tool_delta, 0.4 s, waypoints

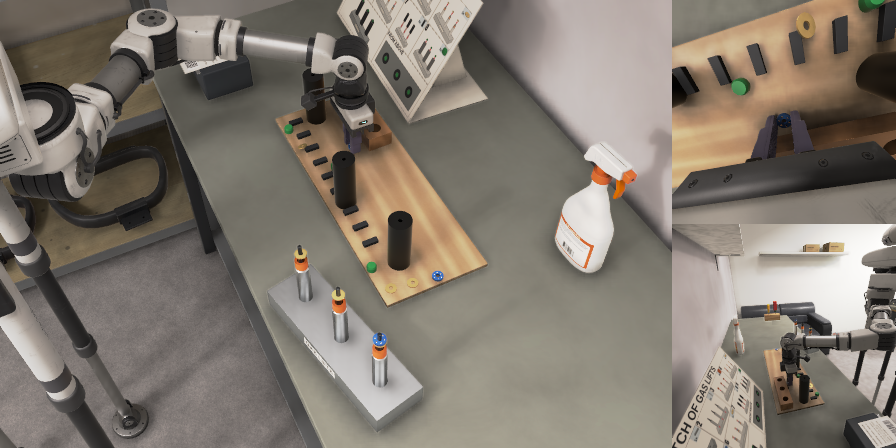R -17 1187 1169, -1 100 0, -40 0 92, 20. Base. Camera 1209, -3 78 63, 100 4 0

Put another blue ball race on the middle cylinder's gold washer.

R509481422500500500494 B500500500
